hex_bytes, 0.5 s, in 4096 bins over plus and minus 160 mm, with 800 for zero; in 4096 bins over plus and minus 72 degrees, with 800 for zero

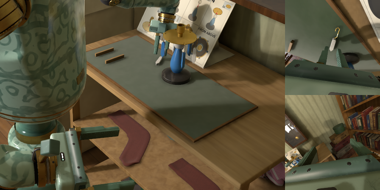R -18 572 635, 95 7 29, 27 25 -93, 110. L 109 878 1604, -13 91 -40, 94 -1 -33, 27. Base. Camera 1656, 2 56 83, 100 -4 0

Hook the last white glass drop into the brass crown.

8008008008008008000007F97F9916800800800FF6800800800
